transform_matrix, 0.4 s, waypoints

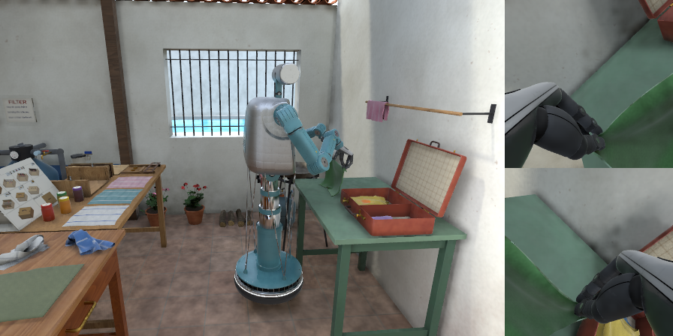R 454 -55 192, 0 0 -100, 100 0 0, 0, tips 15 40 125, 20 52 126, 2 49 126. L 455 149 193, 0 0 -100, -100 0 0, 0, tips 16 -36 125, 22 -51 126, 3 -48 125. Base. Camera -273 -1755 682, 9 96 -27, 100 -9 0
right matrix: 0.001 1.000 -0.002 0.454 1.000 -0.001 -0.004 -0.055 -0.004 -0.002 -1.000 0.192; gripper: 0.000; thumb: 0.015 0.040 0.125; index: 0.020 0.052 0.126; middle: 0.002 0.049 0.126
left matrix: 0.000 -1.000 -0.001 0.455 -1.000 0.000 0.004 0.149 -0.004 0.001 -1.000 0.193; gripper: 0.000; thumb: 0.016 -0.036 0.125; index: 0.022 -0.051 0.126; middle: 0.003 -0.048 0.125
base: 0.000 0.000 0.000

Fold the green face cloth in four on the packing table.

right matrix: 0.002 1.000 -0.002 0.487 1.000 -0.002 -0.005 -0.055 -0.005 -0.002 -1.000 0.228; thumb: 0.018 0.070 0.111; index: 0.019 0.032 0.117; middle: 0.005 0.038 0.120
left matrix: -0.001 -1.000 -0.002 0.488 -1.000 0.001 0.005 0.149 -0.005 0.002 -1.000 0.227; thumb: 0.018 -0.066 0.112; index: 0.019 -0.031 0.116; middle: 0.005 -0.040 0.121
